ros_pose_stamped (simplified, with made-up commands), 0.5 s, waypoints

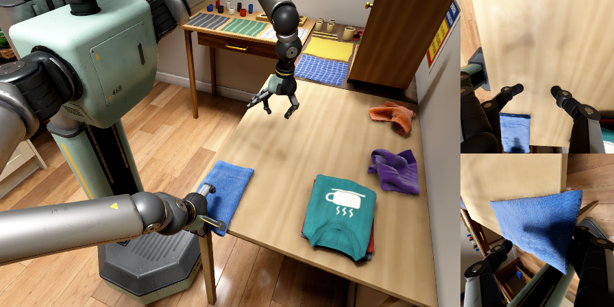R 415 -124 839, -1 66 -75, 1 -75 -66, 86, tips 0 -52 145, 23 52 147, 0 52 147, -23 51 147. L 492 288 922, -1 0 -100, 100 1 -1, 46, tips 0 32 145, 23 -102 129, 0 -31 146, -23 -103 129. Base. Camera 659 -524 1508, -28 66 -70, 92 40 1
right_pose: {position: {x: 0.4145, y: -0.1237, z: 0.8390}, orientation: {x: -0.936, y: -0.005, z: 0.005, w: 0.352}}
right_gripper: {position: 0.0860}
right_thumb: {thumb_x: 0.0000, thumb_y: -0.0520, thumb_z: 0.1449}
right_index: {index_x: 0.0230, index_y: 0.0521, index_z: 0.1469}
right_middle: {middle_x: 0.0000, middle_y: 0.0517, middle_z: 0.1469}
right_ring: {ring_x: -0.0230, ring_y: 0.0512, ring_z: 0.1468}
left_pose: {position: {x: 0.4925, y: 0.2883, z: 0.9216}, orientation: {x: -0.704, y: -0.710, z: 0.002, w: 0.002}}
left_gripper: {position: 0.0459}
left_thumb: {thumb_x: 0.0000, thumb_y: 0.0325, thumb_z: 0.1449}
left_index: {index_x: 0.0230, index_y: -0.1024, index_z: 0.1293}
left_middle: {middle_x: 0.0000, middle_y: -0.0311, middle_z: 0.1465}
left_ring: {ring_x: -0.0230, ring_y: -0.1029, ring_z: 0.1289}
base: {forward: 0.0000, left: 0.0000, turn_left: 0.000}

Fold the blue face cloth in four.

right_pose: {position: {x: 0.4145, y: -0.1287, z: 0.8350}, orientation: {x: -0.936, y: -0.005, z: 0.005, w: 0.352}}
right_gripper: {position: 0.0746}
right_thumb: {thumb_x: 0.0000, thumb_y: -0.0476, thumb_z: 0.1449}
right_index: {index_x: 0.0230, index_y: 0.0447, index_z: 0.1469}
right_middle: {middle_x: 0.0000, middle_y: 0.0433, middle_z: 0.1468}
right_ring: {ring_x: -0.0230, ring_y: 0.0419, ring_z: 0.1467}
left_pose: {position: {x: 0.4925, y: 0.2881, z: 0.9216}, orientation: {x: -0.704, y: -0.710, z: 0.002, w: 0.002}}
left_gripper: {position: 0.0457}
left_thumb: {thumb_x: 0.0000, thumb_y: 0.0322, thumb_z: 0.1449}
left_index: {index_x: 0.0230, index_y: -0.1023, index_z: 0.1294}
left_middle: {middle_x: 0.0000, middle_y: -0.0316, middle_z: 0.1467}
left_ring: {ring_x: -0.0230, ring_y: -0.1029, ring_z: 0.1287}
